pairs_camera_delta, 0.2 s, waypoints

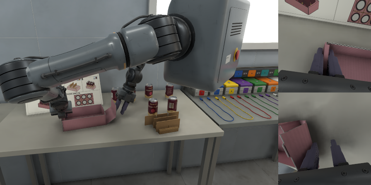R -110 100 1043, -40 89 20, 85 29 44, 31. L -391 115 991, -24 43 87, 94 -10 31, 13. Base. Camera 511, 2 -93 -36

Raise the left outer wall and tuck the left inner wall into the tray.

R: position x=-32 y=-11 z=-18 rotation rx=-6.0 ry=-5.9 rz=+15.1 grip=+1 | L: position x=+3 y=+11 z=+1 rotation rx=-0.2 ry=-0.2 rz=+0.5 grip=-13
